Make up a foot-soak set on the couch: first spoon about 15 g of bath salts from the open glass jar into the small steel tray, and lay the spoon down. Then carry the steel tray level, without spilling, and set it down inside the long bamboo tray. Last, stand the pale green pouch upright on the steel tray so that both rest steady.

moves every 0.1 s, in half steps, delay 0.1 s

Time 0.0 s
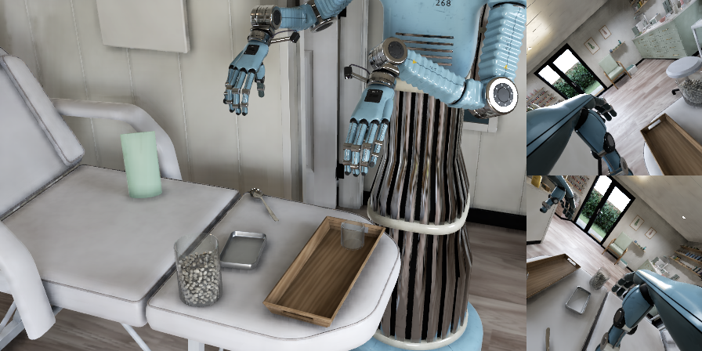C527 R483672689500600500462500408108t516523626i525655627m507655627r489656622l472656603e535639786 L545672597500600500539500592108t516477626i525345627m507345627r489344622l472344603e628658641

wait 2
Rr500488503l500497502
Rr499453501l502470515
Ri501500500r500422477l507429508
Rr502427450l509414472
Rr502459454l504443448
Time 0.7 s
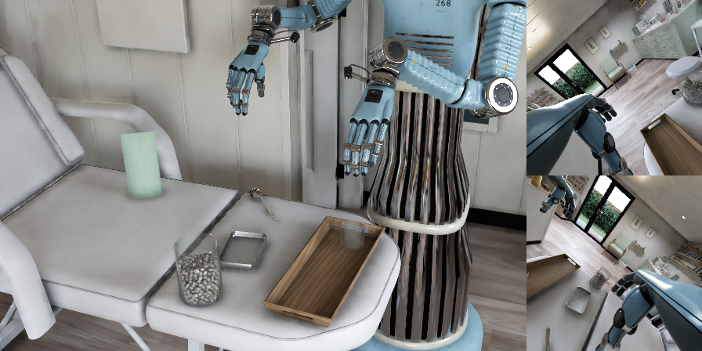C527 R483672689500600500461500408108t516523626i525655627m507655627r488588611l477600617e535639786 L545672597500600500539500592108t516477626i525345627m507345627r489344622l472344603e628658641

Rr501488478l502479459
Rr501499496l500498481
Rt500499499r501499497l501499493
Rt500500499l501501496
R498510508502512499500t500508501i500488500m500488500r500499496l501500497 L522496493e521496488
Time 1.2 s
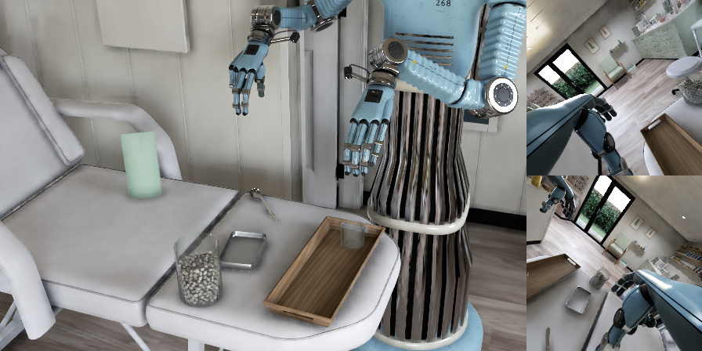C527 R483672689500600500461500408108t516523626i526655627m507655627r491563575l479560565e535639786 L545672597500600500539500592108t516477626i525345627m507345627r489344622l472344603e628658641

R495530521503532498500t500509502 L559492476e554498480
R495544528503546498500t500511500i500488500m500488500 L587490464e575502482
R496552529504552499500t500513500i500488500m500488500 L595490462e581502491
R493560532505554497500t500510500i500488500m500488500 L592492461e581498495
R488566532505552497500i500488500m500488500 L590496462
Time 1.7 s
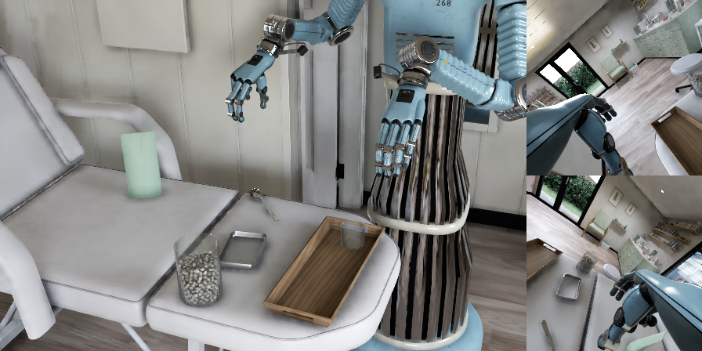C527 R482682695503600502432503427081t516539628i526636627m507637627r491563572l479561562e547649782 L563670590500600500539500592108t516477626i525345627m507345627r489344622l472344603e643658638

R490572531505552497500i500488500m500488500 L592498461
R493578532505552494500t500504498i500488500m500488500e553538454 L593500463
R495562525504540495500t500507500i500488500m500488500e526516477 L593502463
R496532512502520499500t500511500i500490500m500489500e509506492 L590506462
Rt500512500i500495500m500495500 L590508462
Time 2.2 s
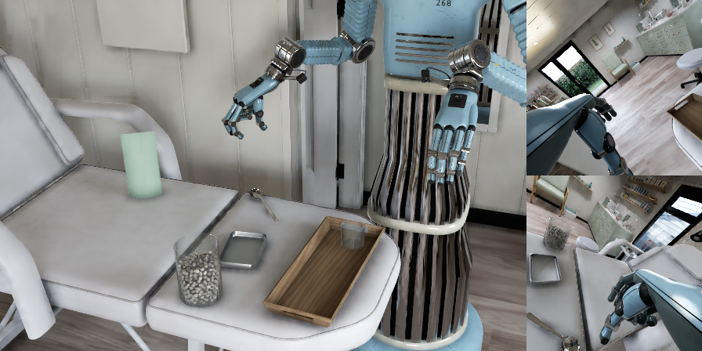C527 R479699703509600503408509462054t516546628i526617627m506617627r491563572l479561562e563660770 L588670579500600500539500592108t516477626i525345627m507345627r489344622l472344603e665656639

Rt500512499i500497500m500497500 L593512463
Rt500512499 L573510472
Rt500501500i500498500m500498500 L533504487
R498500501t500504500i499496499m500496499r500500497l501500498
Rt500502500i500499500m500499500r500501499l501500500
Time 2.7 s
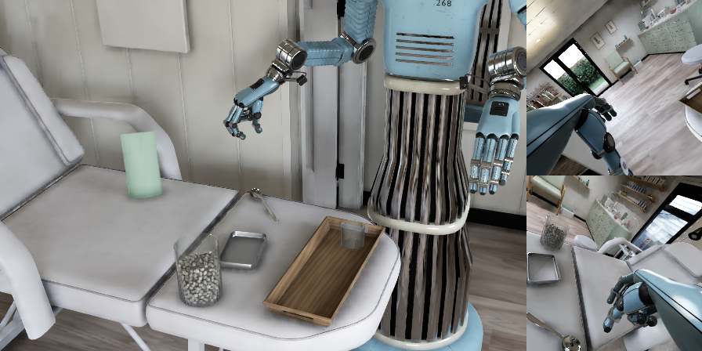C527 R480700702508600503408509463035t516560627i526612627m506612627r491563572l479561562e563660770 L605672572500600500539500592108t516477626i525345627m506345627r489344622l472344603e681652644

Rt500508499i500497499m500498499r500501497l500500499 L500500500
R501502502t500503499i500502500m500502500r499501501l500500502 L502504499
R500512500t500501500i500500501m501500500r499500500l500500501e502514496 L500512500e497516502
R500526500t500499500i500503501m500502501r500500501l501500501e505530494 L498526501e495534503
R500538500t500501500i500501500e505542494 L500538500e493546505
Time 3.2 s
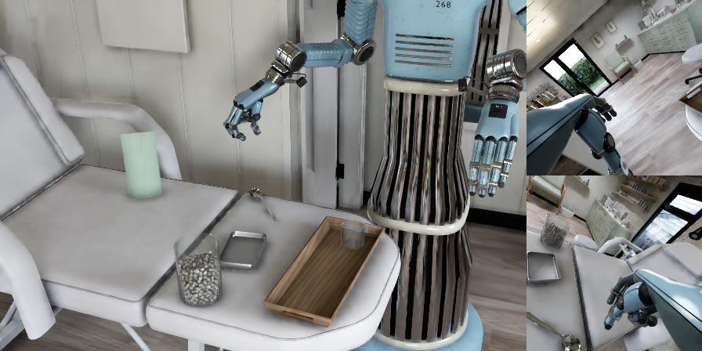C527 R479702703508600503408509463029t516565627i525611627m507611627r490563571l479561562e563661769 L605674572500600500539500592108t516477626i525345627m506345627r489344622l472344603e681653644

R500546500t500501500e507544493 L500548500e493552507
R500552500e509544492 L500554500e494554509
R500548500e505542494 L500548500e495550506
R500542500e502540496 L500542500e495546503
R500540500e502540496 L501540502e496544501
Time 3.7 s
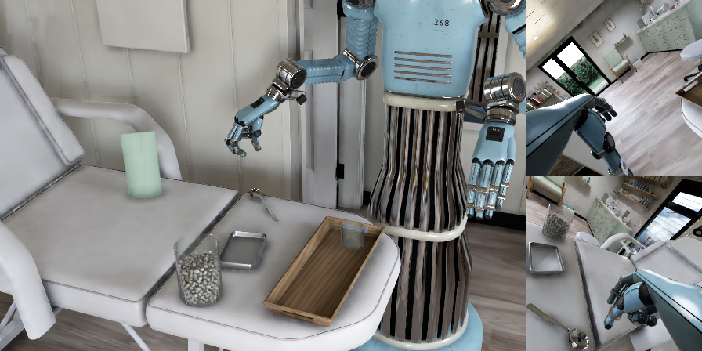C527 R479715703508600503408509463029t516566627i525612627m506612627r491563571l480561562e565673767 L605687572500600500539500592108t516477626i525345627m506345627r489344622l472344603e679667646

R501540502e502540496 L501540502e496546501
R501540502e502540496 L500540500e494546499
R500542500e502540496 L500542500e496546501
R500542500e502540496 L500542500e496546501
R500540500e502540496 L500540500e494546499
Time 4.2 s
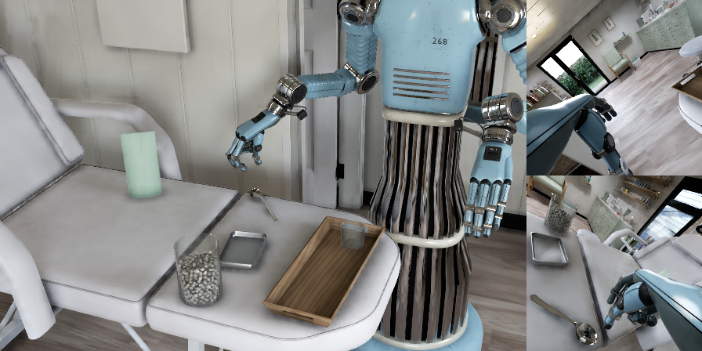C527 R479726703508600503408509463029t516566627i525612627m506612627r491563571l480561562e566683767 L605699572500600500539500592108t516477626i525345627m506345627r489344622l472344603e678680646

R500540500e502540496 L500540500e494548499
R500538500e502540496 L500538500e494548499
R500532500e499538498 L500530500e492546496
R500518500e499528498 L500516500e492534496
R500506500 Le494516499
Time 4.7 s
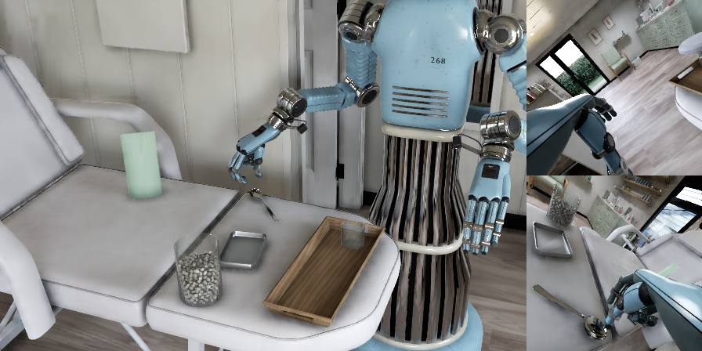C527 R479736703508600503408509463029t516566627i525612627m506612627r491563571l480561562e566694766 L605708572500600500538500592108t516477626i525345627m506345627r489344622l472344603e677693646

hold
hold
hold
hold
R499524498e496496508
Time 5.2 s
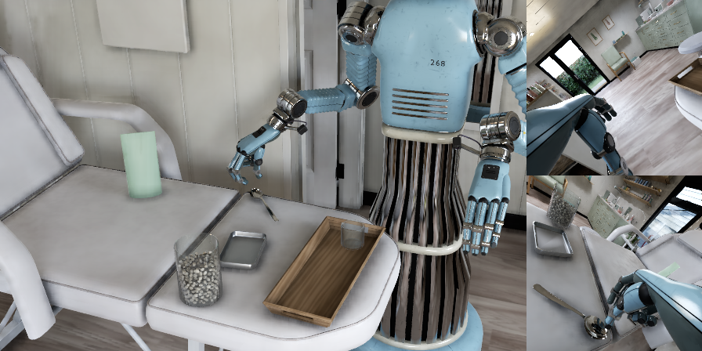C527 R479736703508600503408509463029t516566627i525612627m506612627r491563571l480561562e566696766 L605708572500600500539500592108t516477626i525345627m506345627r489344622l472344603e676695646

R499544498501498502500e489492515
R497550499e487490516
R499544498e485490513
R500534500e488492511
R501524502500500500500e490494510
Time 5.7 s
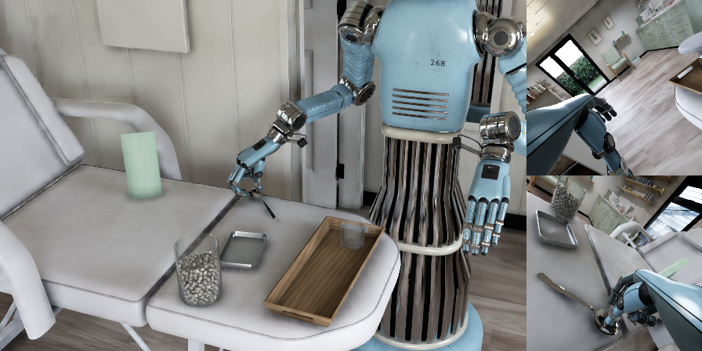C527 R479747702508600504408508462029t516566627i525612627m506612627r491563571l480561562e564694769 L605708572500600500539500592108t516477626i525345627m506345627r489344622l472344603e676695646

R501518502e490496507
R500512500e492496506
R500506500e493496505
hold
Ri500501501
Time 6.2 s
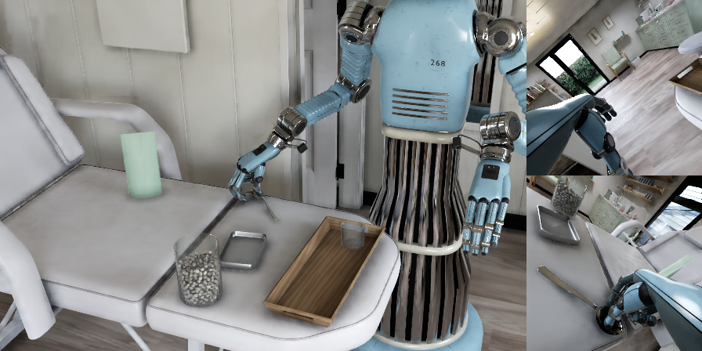C527 R479750702507600504408508462029t516566627i525611627m506612627r491563571l480561562e561693771 L605708572500600500539500592108t516477626i525345627m506345627r489344622l472344603e676695646

hold
Rt500502502i500496501m500495500
R500504500501500497500t500507500
R501502502t500507499i500495500m500495500
R503502501503500493500i500495500m500495500
R503502501504500492500i500495500m500495500
